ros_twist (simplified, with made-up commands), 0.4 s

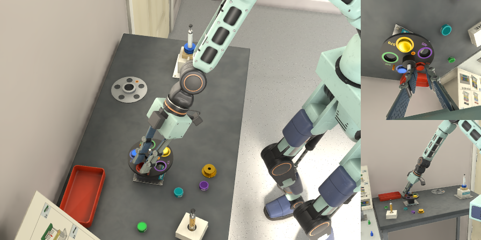R 668 -1 86, 54 14 -83, -25 97 0, 25. Camera 817 684 1105, -22 -60 -77, -94 34 1

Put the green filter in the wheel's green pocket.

twist: {linear: {x: 0.000, y: 0.001, z: 0.009}, angular: {x: 0.00, y: 0.00, z: 0.00}}
gripper: {position: 0.040}
